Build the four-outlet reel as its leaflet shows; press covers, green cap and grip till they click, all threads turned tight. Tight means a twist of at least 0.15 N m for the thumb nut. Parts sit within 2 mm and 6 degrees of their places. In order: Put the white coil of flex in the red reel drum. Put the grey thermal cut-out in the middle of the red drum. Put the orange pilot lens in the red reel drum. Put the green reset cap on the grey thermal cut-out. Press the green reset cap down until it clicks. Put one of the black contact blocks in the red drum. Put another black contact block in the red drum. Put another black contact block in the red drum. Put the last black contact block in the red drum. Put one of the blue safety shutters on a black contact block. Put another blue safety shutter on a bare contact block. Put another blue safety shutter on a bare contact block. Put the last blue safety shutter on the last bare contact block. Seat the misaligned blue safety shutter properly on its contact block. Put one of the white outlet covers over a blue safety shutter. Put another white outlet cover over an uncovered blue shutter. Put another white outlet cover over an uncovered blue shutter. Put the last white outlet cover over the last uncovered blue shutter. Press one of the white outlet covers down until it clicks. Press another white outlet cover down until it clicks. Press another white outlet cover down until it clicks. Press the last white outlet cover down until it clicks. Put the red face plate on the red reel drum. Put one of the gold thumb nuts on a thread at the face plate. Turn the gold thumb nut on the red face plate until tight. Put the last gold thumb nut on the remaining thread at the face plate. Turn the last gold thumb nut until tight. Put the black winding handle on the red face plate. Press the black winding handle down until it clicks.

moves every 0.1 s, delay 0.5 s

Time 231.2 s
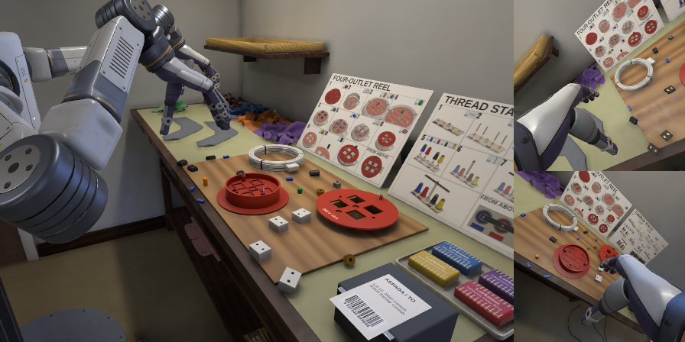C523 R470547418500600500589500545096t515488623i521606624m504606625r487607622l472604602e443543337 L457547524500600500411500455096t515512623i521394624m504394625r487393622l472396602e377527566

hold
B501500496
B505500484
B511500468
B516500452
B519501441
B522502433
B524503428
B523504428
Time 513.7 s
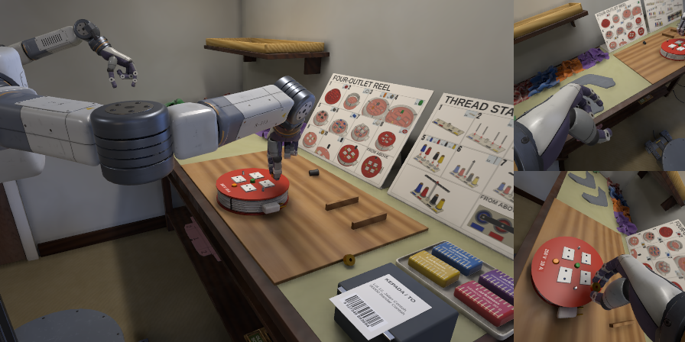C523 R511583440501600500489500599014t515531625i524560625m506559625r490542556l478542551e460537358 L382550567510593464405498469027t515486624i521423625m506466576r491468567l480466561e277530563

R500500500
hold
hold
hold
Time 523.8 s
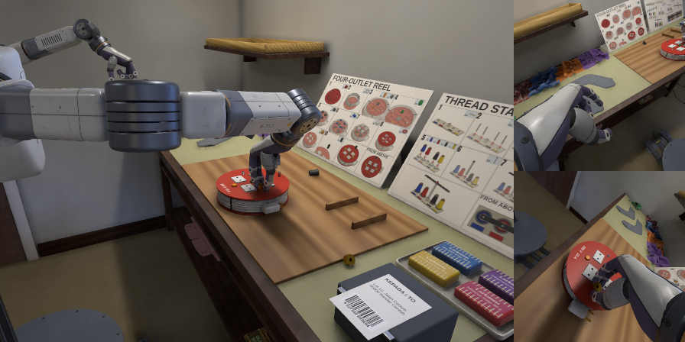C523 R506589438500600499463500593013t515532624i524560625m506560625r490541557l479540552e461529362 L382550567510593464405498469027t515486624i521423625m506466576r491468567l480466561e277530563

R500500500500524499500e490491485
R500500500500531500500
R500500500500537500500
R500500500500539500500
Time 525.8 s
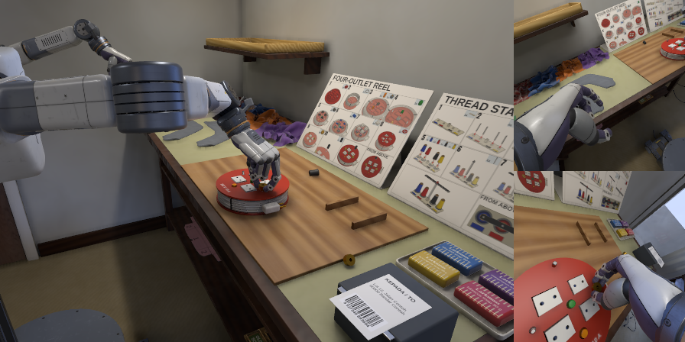C523 R506589439501600501576500435013t514532624i524560625m506560625r490542556l478541551e466525376 L382550567510593464405498469027t515486624i521423625m506466576r491468567l480466561e277530563

R500500500500521501500
Re500498505
hold
hold
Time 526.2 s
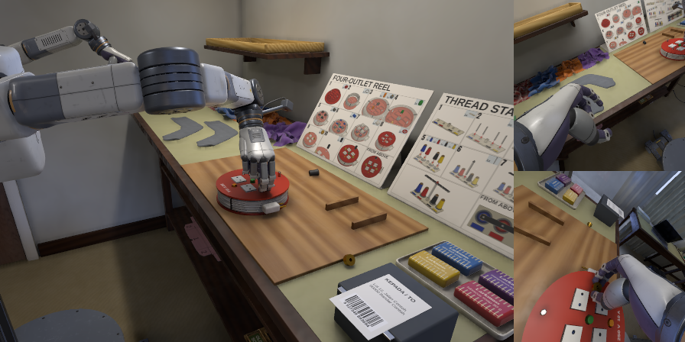C523 R506589439501600501505501400013t514532624i524560625m506560625r490542556l478541551e468520394 L382550568510593464405498469027t515486624i521423625m506466576r491468567l480466561e277530563

R500500500500500500500
R500500500500502500500t502508498i499496499m500496498
R500500500500505500500t500501500i500499500m500499500
R500500500500505500500t500498500i500502500m500502500
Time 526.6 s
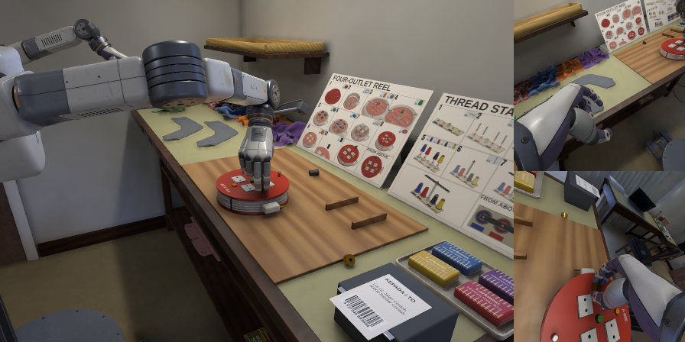C523 R506589439500600500487501401013t514532624i524560625m506560625r490542556l478541551e468520397 L382550567510593464405498469027t515486624i521423625m506466576r491468567l480466561e277530563

R500500500500500500500t500496500i500504500m500504500
R500500500500487500500t500494500i500506500m500506500r500500501l500500501
R500499500500466500500t501495500i499506500m500506500r500500502l501498503
R500499500500449500500t501498500m500503500r500499506l500498505e496485474
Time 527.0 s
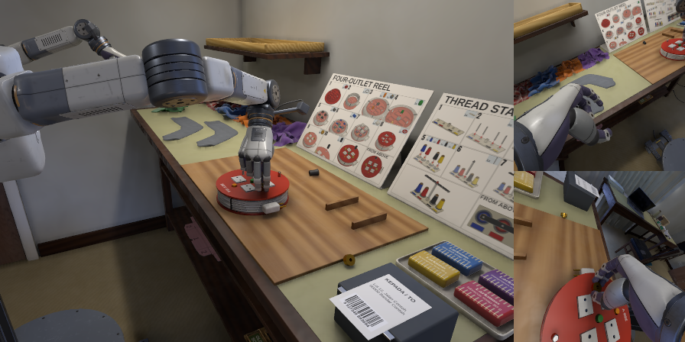C523 R506589439500600500484500401014t514532624i524561626m506561625r490542556l478541551e468520397 L382550567510593464405498469027t515486624i521423625m506466576r491468567l480466561e277530563

R499499500500442500500i500501500r500499504l500499503
R499499500500440500500l500500502
R500499500500440500500r500500502l501500502e491493454
R500499500500439500500
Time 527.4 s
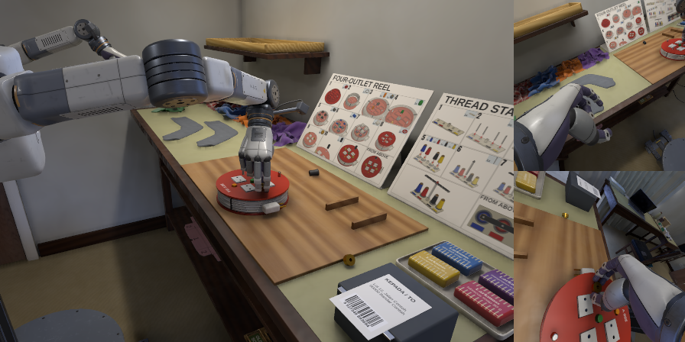C523 R506589439500600501501501400025t514526625i524566626m506566626r490542557l478541552e468519395 L382550568510593464405498469027t515486624i521423625m506466576r491468567l480466561e277530563

R499500500500440500500r500500502e486510443
R499500499500440500500r500500502l500500502
R500500499501440500500r500500502
R501499499501442500500r500500502l500500502e480513455
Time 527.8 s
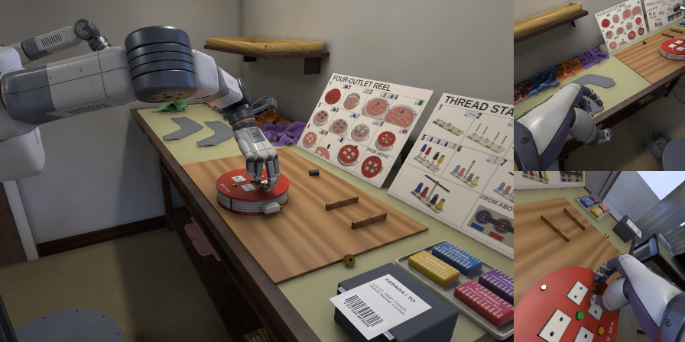C523 R506589439500600500572501431026t515526624i524567626m506567625r490541562l478539556e465515380 L382550567510593464405498469027t515486624i521423625m506466576r491468567l480466561e277530563

R501499499501448500500
R501500499501453500500r500499501
R501500499501456500500
R501500499501459500500
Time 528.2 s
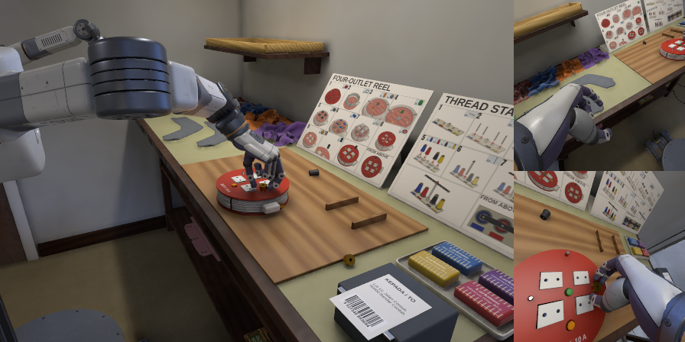C523 R505589439499600500600501505026t515526624i524567626m506567625r490541564l478539558e459519359 L382550567510593464405498469027t515486624i521423625m506466576r491468567l480466561e277530563

R502500499501461500500
R502500500500460500500e504514503
R501500500500459500500e508521508
R500500500500457500500e510527511
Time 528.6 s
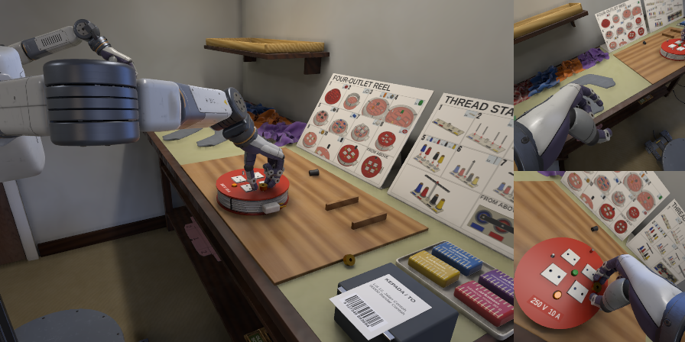C523 R505589439499600499575501566026t515526624i524567626m506567625r490540566l478539560e453523349 L382550567510593464405498469027t515486624i521423625m506466576r491468567l480466561e277530563

R500500500501452500500
R500500500500447500500
R501500501500443500500
R500500501500440500500
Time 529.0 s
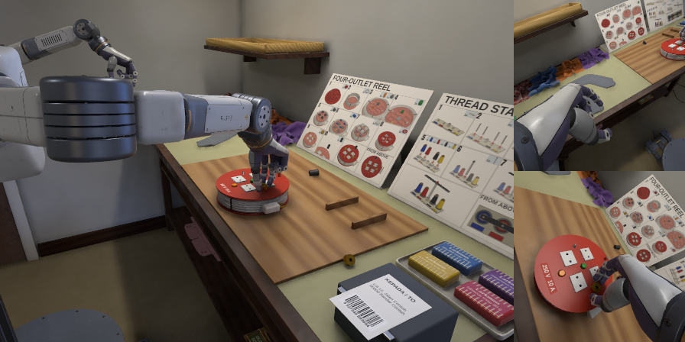C523 R506589438500600499532501595026t515526624i524567626m506567625r490540566l478539560e454528349 L382550567510593464405498469027t515486624i521423625m506466576r491468567l480466561e277530563

R500501501500439500500e522501558
R500501500500439500500e518496562
R501500500499439500500
R501500500499439499500e508494559
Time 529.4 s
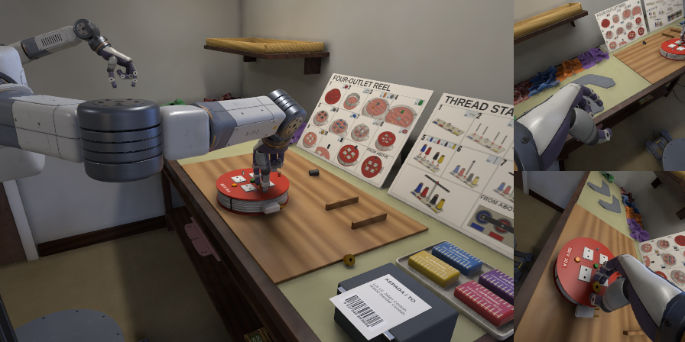C523 R506589438500600499465501594026t515526624i524567626m506567625r490540566l478539560e461535360 L382550567510593464405498469027t515486624i521423625m506466576r491468567l480466561e277530563

R500500501499439499500
R501500500499440499500e501482543
R501499500498453499500e499479530
R501498498498475499500
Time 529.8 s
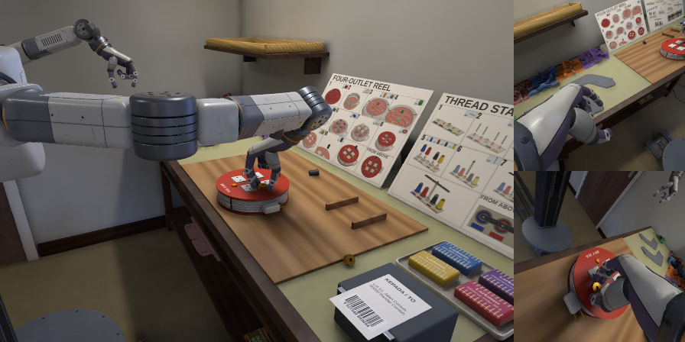C523 R506589438500600501408499539026t515526624i524567626m506567625r490540566l478539560e468535382 L382550567510593464405498469027t515486624i521423625m506466576r491468567l480466561e277530563

hold
hold
R501501500
Rt500505500i500494500m500495500
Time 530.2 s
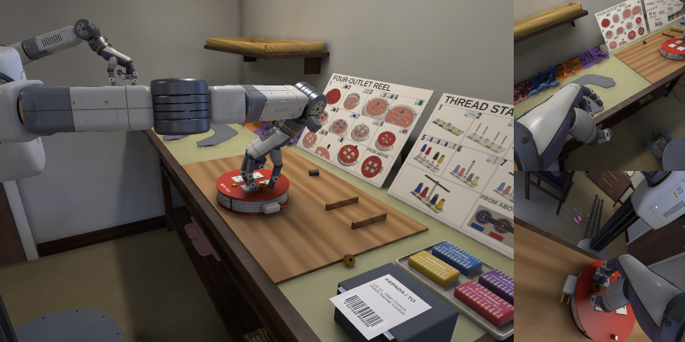C523 R506589439500600501406500465026t515526624i524567626m506567625r490540566l478539560e469530399 L382550568510593464405498469027t515486624i521423625m506466576r491468567l480466561e277530563

hold
Rt500505500i499494500m500495500
Rt500505500i499494500m500495500
Rt500499500i500498500m500495500
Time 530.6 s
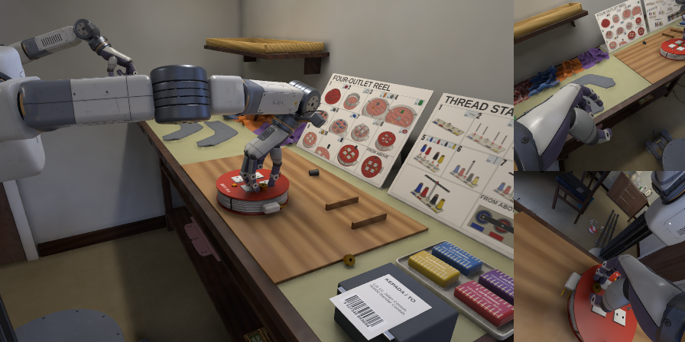C523 R506589438500600500409500459026t515526624i524567626m506567625r490540566l478539560e469529400 L382550567510593464405498469027t515486624i521423625m506466576r491468567l480466561e277530563

Rm500497500
Rt501507498i499495498m500498498
R501500500t501514496i499493497m500496497r500500497l501500498
R501500500500505500500t501513497i499493498
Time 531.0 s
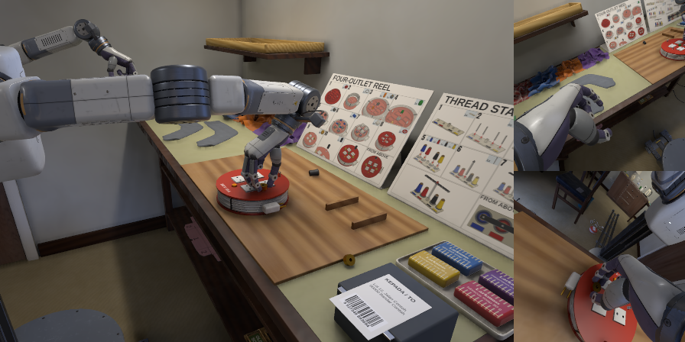C523 R506589439500600500409500459017t515530625i524562626m506562626r490540566l478539560e469529400 L382550567510593464405498469027t515486624i521423625m506466576r491468567l480466561e277530563

R500500500500525500500t501511497m500495498r500500497l501501497
R500500499500545500500r500500497l501500497e499502476
R500500499501557500500
R500500499500560500500t502511497i498493498r500500497l500500498
R500500499500562500500t503513496m499494497r500500497l500500498e492500441
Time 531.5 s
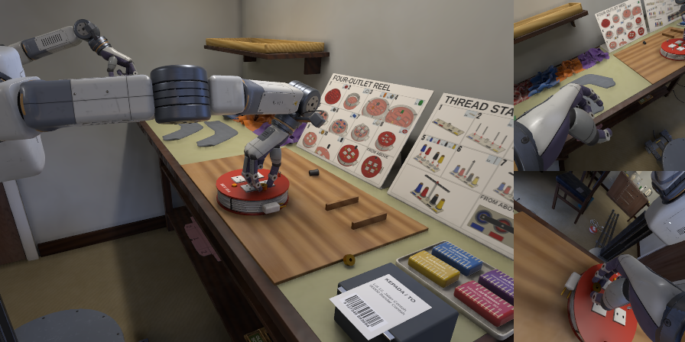C523 R506589439500600500408500460014t515531624i524561626m506561625r490540564l479539558e469529400 L382550567510593464405498469027t515486624i521423625m506466576r491468567l480466561e277530563

R500500500501561500500t503514496i498492497m499493497l500500498
R500500500501561500500i498491497r500501497l500501498e482494437
R500500500501560500500t503514496l500501498
R500500500501560499500
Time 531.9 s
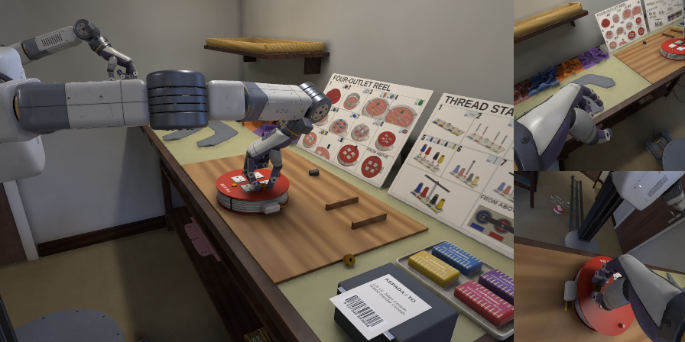C523 R506589438500600499404501526014t514531624i524560626m506561625r490540561l479539555e468531387 L382550567510593464405498469027t515486624i521423625m506466576r491468567l480466561e277530563

R500500500501557499500e477489455
R500500500501551499500r500501499l500501499
R500500500500545500500
R499500500500542500500e489486486
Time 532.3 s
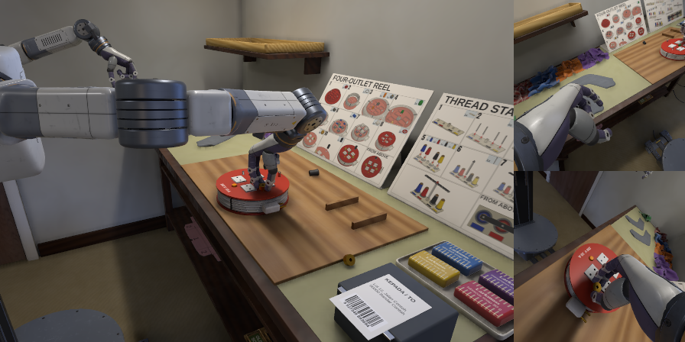C523 R506589438499600499453501588014t514531624i524560626m506560625r490540558l478540552e463529365 L382550567510593464405498469027t515486624i521423625m506466576r491468567l480466561e277530563

R499500500501540500500m500494498r499502499
R499500500501539500500e495498493
R499501500500538500500e499510496
R500501500499541500500e504515502
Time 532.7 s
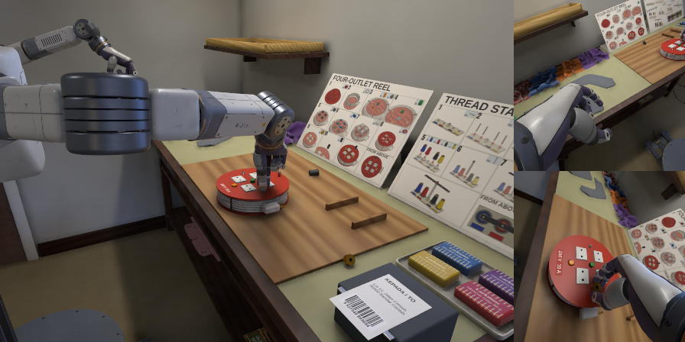C523 R506589438500600499521501598014t515531624i524560626m506560625r490541556l478541551e455525351 L382550567510593464405498469027t515486624i521423625m506466576r491468567l480466561e277530563

R500500500500545500500e508515509
R500500500500551500500
R500500501500556500500
R500500501499559500500e522492542
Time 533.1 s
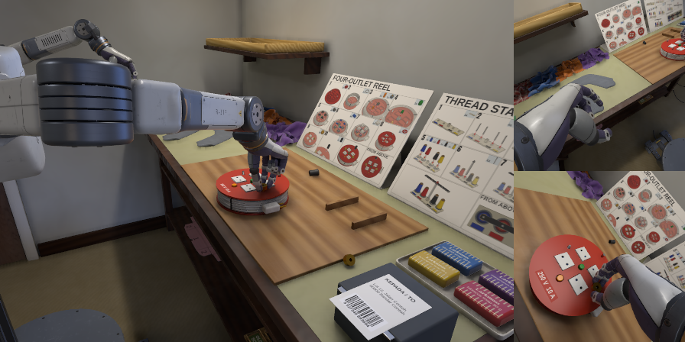C523 R505589438499600500567500575014t514531624i524560626m506561625r490543556l478541551e453524348 L382550567510593464405498469027t515486624i521423625m506466576r491468567l480466561e277530563

R500500501499561500500
R500500501499562500500e521491556
R500500500499562501500
R500500500499562501500e514498554
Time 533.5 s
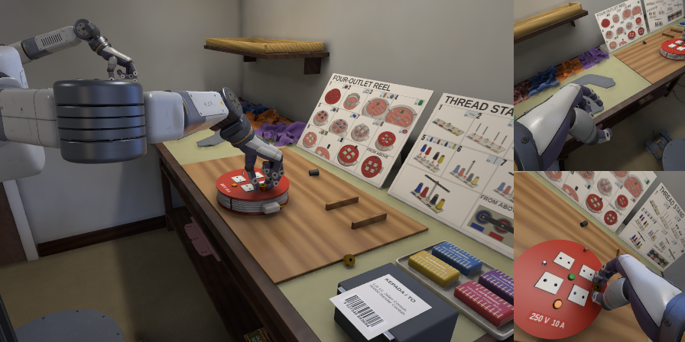C523 R506589438500600501598500520014t514531624i524560626m506560625r490543556l478541551e457527354 L382550567510593464405498469027t515486624i521423625m506466576r491468567l480466561e277530563

R500501500499562501500e510498551
R500500501499555501500e506491548
R500500501499542501500e502489535
R499500501499529501500
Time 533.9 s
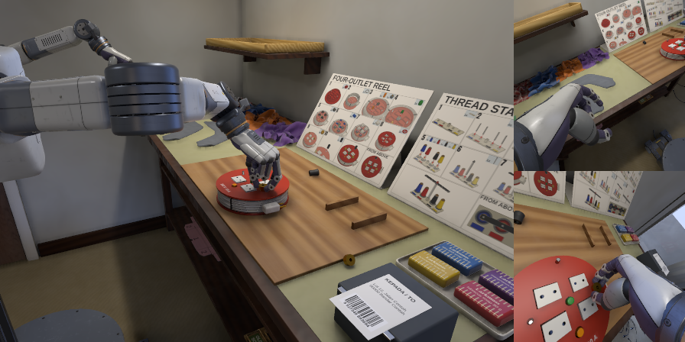C523 R506589439501600501582500443014t514531624i524560626m506560625r490543556l478541551e465524373 L382550567510593464405498469027t515486624i521423625m506466576r491468567l480466561e277530563

R499500500500522501500e500495516
R499500500500520502500e500495516
R500500501500520501500t505515495
R500500501500518501500
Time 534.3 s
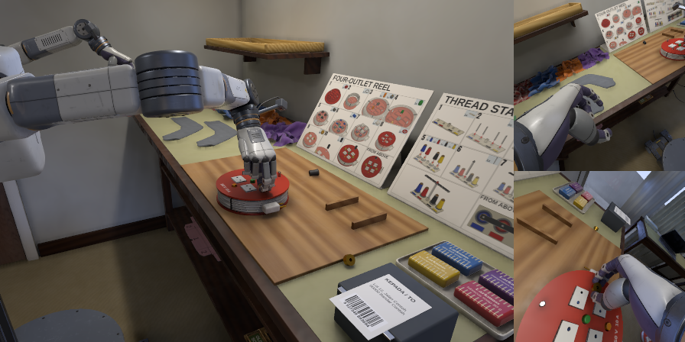C523 R506589439501600500524500403014t514531624i523559626m506561625r490543556l478541551e468521390 L382550568510593464405498469027t515486624i521423625m506466576r491468567l480466561e277530563

hold
hold
hold
R500500501500504500500t502511497i499494498m500495498
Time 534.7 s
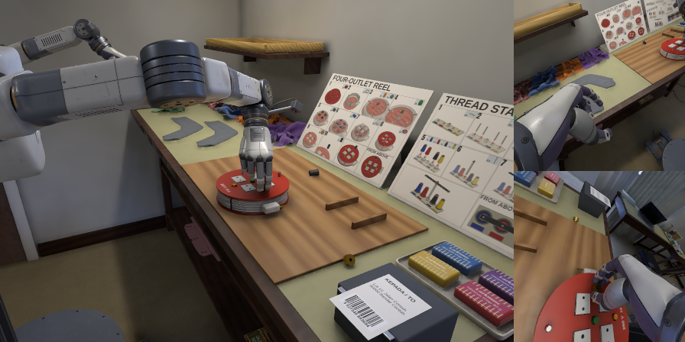C523 R506589438501600500496500400014t514531624i524559626m506560625r490543556l478541551e468520396 L382550567510593464405498469027t515486624i521423625m506466576r491468567l480466561e277530563

R500500501500507500500t501504499i500497499m500498499e499496505
R500500501500503500500t500499500i500501500m500501500
R500500500500492500500t500497500i500502500m500503500e498489500
R500500500500472500500t500495500i499504500m500504500
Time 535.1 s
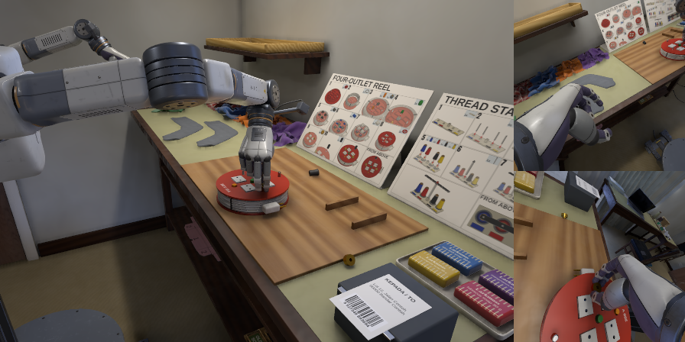C523 R506589439500600500487500401014t515531624i524560626m506561625r490543556l478541551e468521397 L382550567510593464405498469027t515486624i521423625m506466576r491468567l480466561e277530563

R500500500500454500500t500494500i499507499m500506500r500499504l500500502
R499499500500443500500t500497500m500504500l500499503
R499499499500440500500i500503500r500498507l501498506
R500499499500440500500t500501500
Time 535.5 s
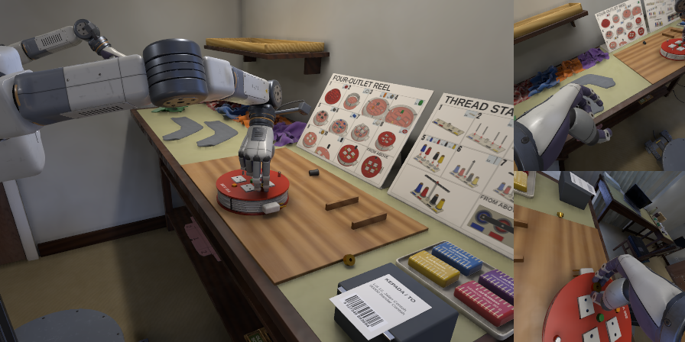C523 R506589439500600500485500401017t515530624i524562626m506562626r490543556l478541551e468519398 L382550567510593464405498469027t515486624i521423625m506466576r491468567l480466561e277530563

R500499500500440500500r500500504l500500503
R499499500500440500500r500500502l500500502
R499499500500440500500r500500502e484516441
R500500499500440500500l501499502
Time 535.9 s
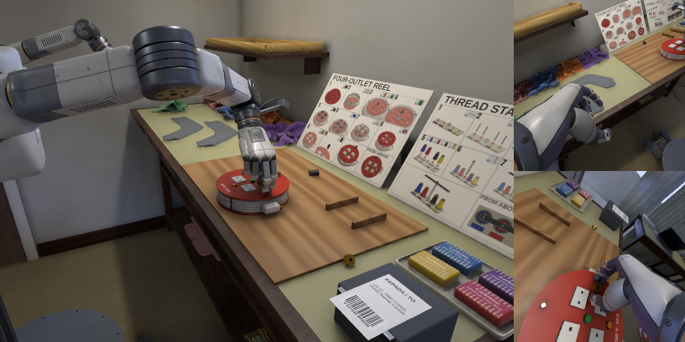C523 R506589439500600500552500414028t515525624i523568625m506568626r490541560l478540554e466515387 L382550567510593464405498469027t515486624i521423625m506466576r491468567l480466561e277530563

R501500499501440500500l501500501
R501500499501445500500r500499501l501500501
R500499499501452500500
R500500499500456500500e490506483
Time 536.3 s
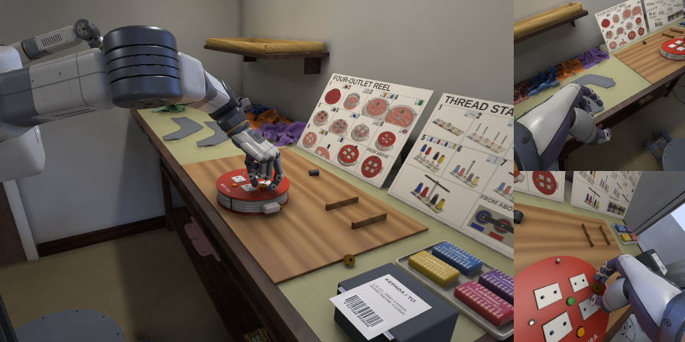C523 R505589439500600500598500478027t515526624i523568626m506568626r490541564l478539558e461517366 L382550567510593464405498469027t515486624i521423625m506466576r491468567l480466561e277530563

R501500499501459500500
R502500499501460500500
R502500499500460500500e502514500
R502500500500459500500e506521505
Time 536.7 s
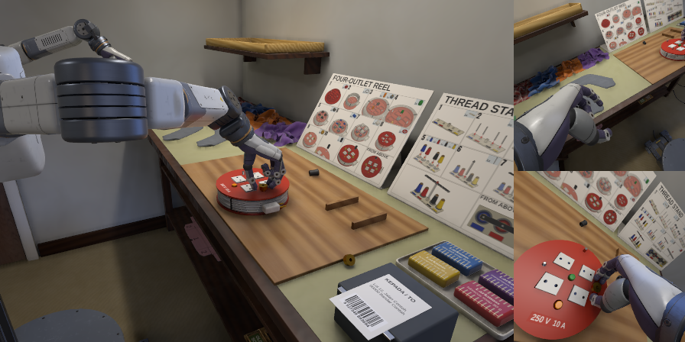C523 R505589439500600499587501550027t515526624i523568626m506568626r490540566l479539559e454523350 L382550567510593464405498469027t515486624i521423625m506466576r491468567l480466561e277530563

R500500500500458500500e510525511
R500500500500454500500
R500500500500449500500
R500500501500444500500
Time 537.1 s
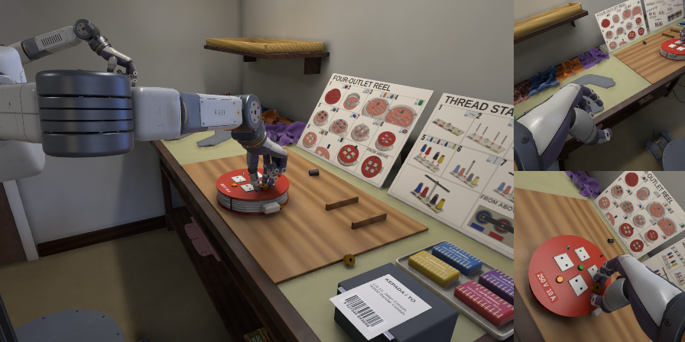C523 R505589438500600500548500588027t515526624i523568626m506568626r490540566l479539559e453526348 L382550567510593464405498469027t515486624i521423625m506466576r491468567l480466561e277530563

R500501501500441500500
R500501501500439500500
R500501500500439500500e520501561
R500500501500439500500
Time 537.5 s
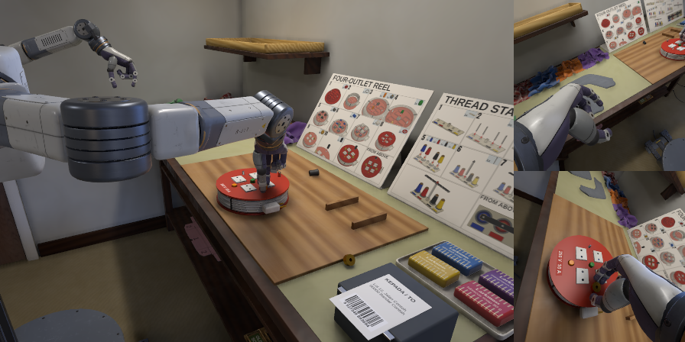C523 R506589438500600499489501599027t515526624i523568626m506568626r490540566l479539559e458533354 L382550567510593464405498469027t515486624i521423625m506466576r491468567l480466561e277530563

R501500500499439500500e510494560
R501500500498440499500
R501500500498442499500e502484546 Le500499499
R500500500498449499500e500478534
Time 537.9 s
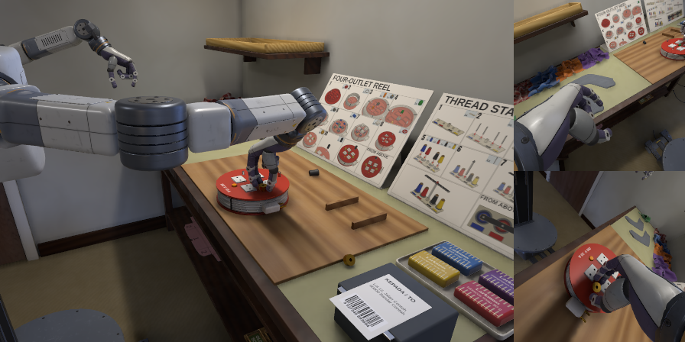C523 R506589438500600501422500562027t515526624i523568626m506568626r490540566l479539559e466536374 L382550567510593464405498469027t515486624i521423625m506466576r491468567l480466561e277530563

R501499499499467499500
R501499499499486500500
hold
hold
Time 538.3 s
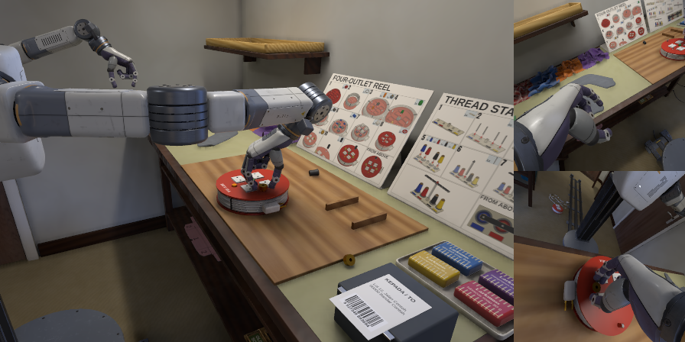C523 R505589439500600501401500487027t515526624i523568626m506568626r490540566l479539559e469534395 L382550567510593464405498469027t515486624i521423625m506466576r491468567l480466561e277530563

Ri500498500m500498500
Rt500504501i500494500m500494500
Rt500504501i500494500
Rt500505500i500494500m500494500
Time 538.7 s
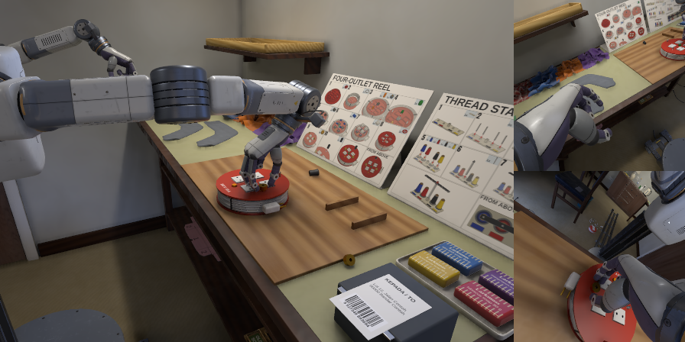C523 R506589438500600500409500459027t515526624i523568626m506568626r490540566l479539559e469529400 L382550567510593464405498469027t515486624i521423625m506466576r491468567l480466561e277529563

Rt500507499i500493499m500494499
R500500500t500507499i500493499m500499499
Rt501504499i500497499m500497499
Rt501510497i499496498m500495498r500501498l500500499
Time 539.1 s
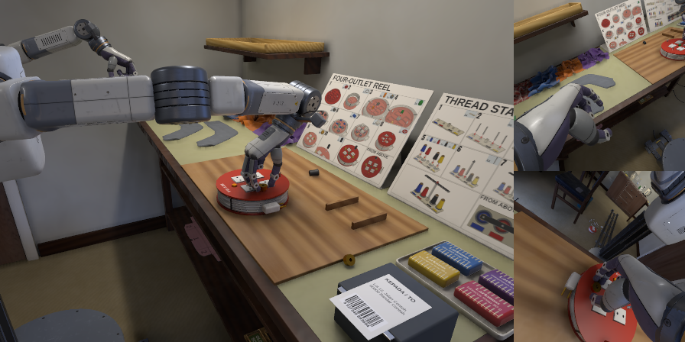C523 R506589439500600500409500459020t515528625i523563626m506563626r490540566l479539559e469529400 L382550567510593464405498469027t515486624i521423625m506466576r491468567l480466561e277529563

Rt501514495i499494497m500493497r500500497l500500497
R500500500500514499500t501511497i499494498l501500497
R500500500500535499500r500500497e500501483
R500500499500553500500m500495498r500500497l501501498
R500500499501559500500l500500498
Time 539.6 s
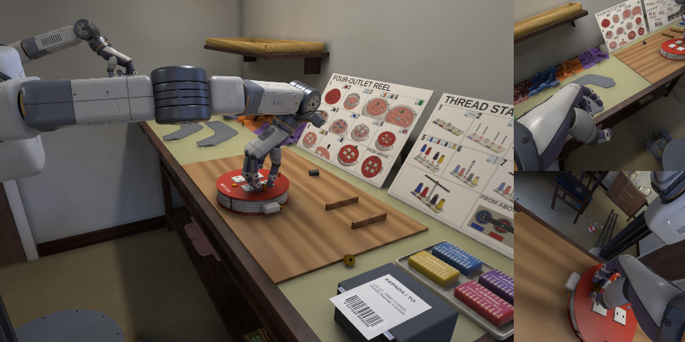C523 R506589438500600500409500459015t515531625i524560626m506561626r490540566l479539559e469529400 L382550567510593464405498469027t515486624i521423625m506466576r491468567l480466561e277529563

R500500499501560500500t502512496i498493498m500494498r500500497l500500498e495501446
R500500500501560500500t503514496l500500498
R500500500501561500500m500493497r500501497l500501498e485496438
R500500500501561500500i498492497l500501498
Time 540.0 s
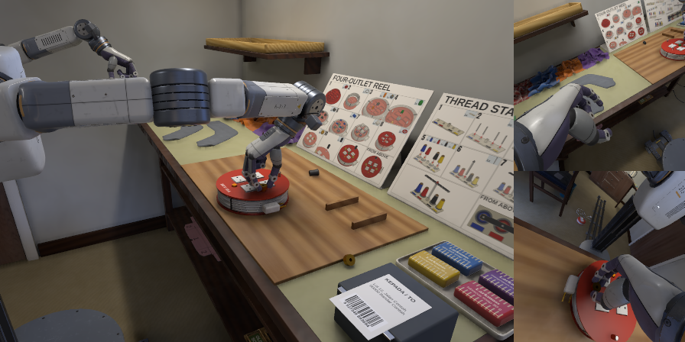C523 R506589439501600499400501497013t514532624i524560625m506561625r490540562l479539556e469530394 L382550567510593464405498469027t515486624i521423625m506466576r491468567l480466561e277530563

R499500500501560500500r500501498l500501498e478492444
R499500500500559500500r500501498
R499500500501555500500e479487462
R500500500501548500500
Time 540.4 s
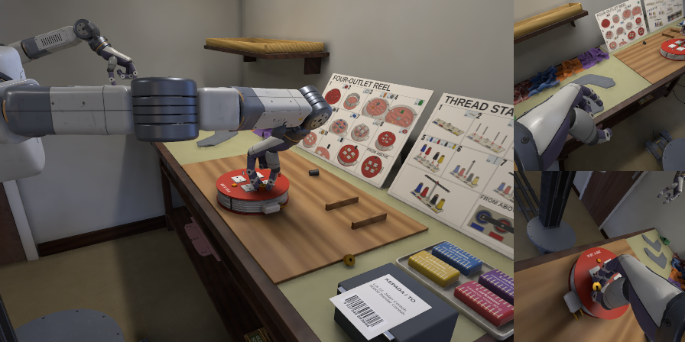C523 R506589438500600499429501570013t515532624i524560626m506561625r490540559l479540553e465530373 L382550567510593464405498469027t515486624i521423625m506466576r491468567l480466561e277530563

R500500500500543499500r500502499l500501499
R500500500500540500500
R499500500500539500500
R499500500500538500500e497502495
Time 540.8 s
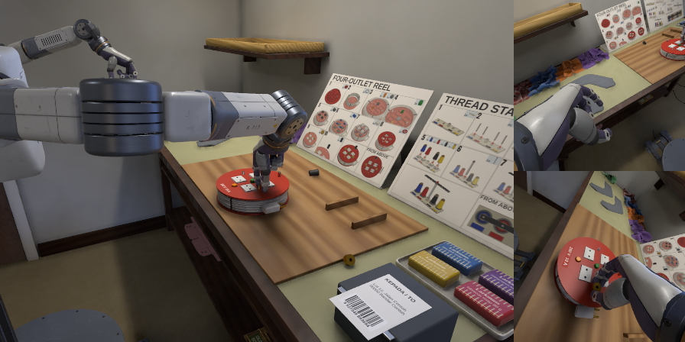C523 R506589438499600499499501600013t514532624i524560625m506560625r490541556l478541551e457527354 L382550567510593464405498469027t515486624i521423625m506466576r491468567l480466561e277530563

R499500501500539500500e501510499
R500500500500543500500e505517503
R500500500500548500500t505514496
R500500501500553500500
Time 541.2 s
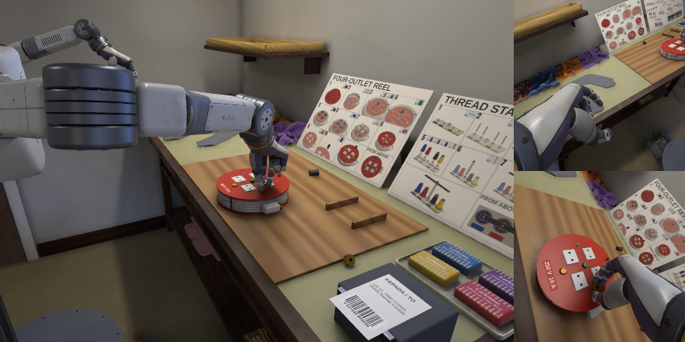C523 R505589438499600500552501586013t514532624i524560625m506561625r490543556l478542551e453522349 L382550567510593464405498469027t515486624i521423625m506466576r491468567l480466561e277530563

R500500501500558500500
R500500501499560500500
R500500501499562500500e523495555
R500500501499562500500e520492558
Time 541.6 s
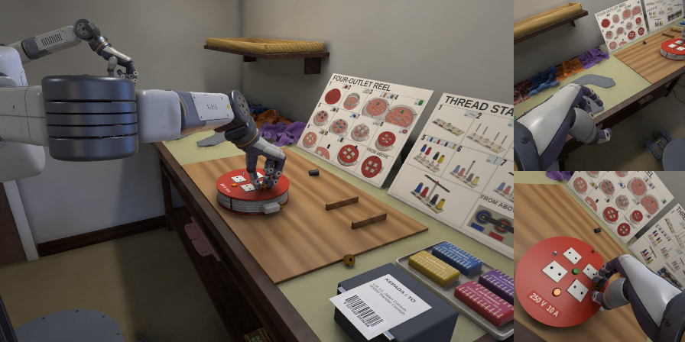C523 R505589438499600500589501545013t514533624i524560625m506561625r490543556l478542551e454527350 L382550567510593464405498469027t515486624i521423625m506466576r491468567l480466561e277529563

R501500501499561501500
R501500501499561501500e512500553
R500501501499561501500e508494552
R500500500499561501500e504486550
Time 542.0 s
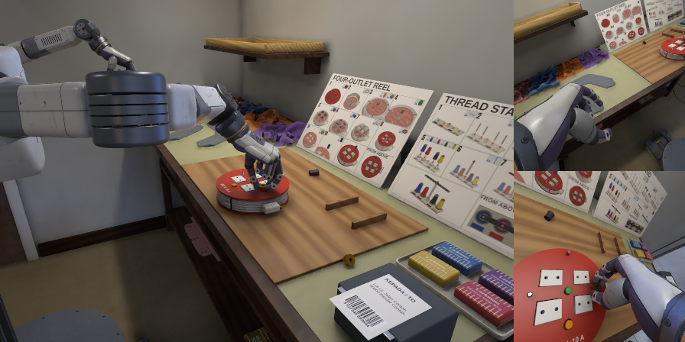C523 R506589439500600501595500470013t515532624i524560625m506560625r490543556l478542551e462525365 L382550567510593464405498469027t515486624i521423625m506466576r491468567l480466561e277529563

R500500500499560501500e501485546
R500500501500543501500
R500499501500521501500
hold
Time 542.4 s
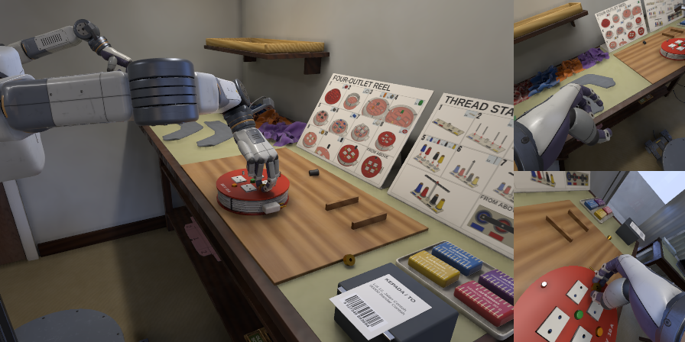C523 R506590439501600501544501410013t515532624i524560625m506560625r490543556l478542551e467524385 L382550567510593464405498469027t515486624i521423625m506466576r491468567l480466561e277530563

hold
hold
R499500500500504501500t502509498i499496499m500496499
R499500500500507501500t500501500i500499500m500499500e500499505
